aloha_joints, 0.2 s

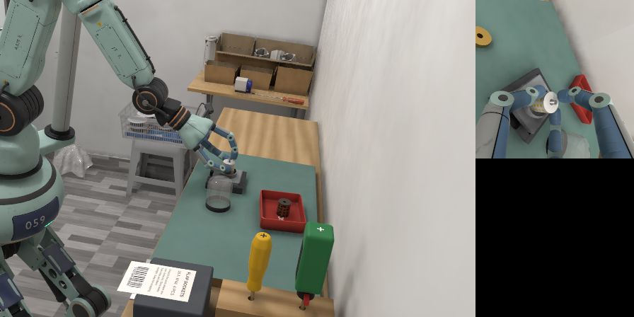R joints -25 4 131 -2 -21 55, 470 241 90, 72 40 -57, 67 -62 42, 26, tips 0 -24 146, 11 6 142, -23 14 147. Torso joints 159. Base. Camera 980 -694 606, -42 80 -43, 85 51 12
[-0.438, 0.077, 2.294, -0.030, -0.372, 0.956, 0.18, 0.000, -0.024, 0.146, 0.011, 0.006, 0.142, -0.023, 0.014, 0.147, 0.159, 0.000, 0.000, 0.000]

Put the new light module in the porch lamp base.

[-0.438, 0.037, 2.272, -0.051, -0.297, 0.970, 0.38, 0.000, -0.041, 0.146, 0.030, 0.017, 0.145, -0.038, 0.022, 0.147, 0.159, 0.000, 0.000, 0.000]
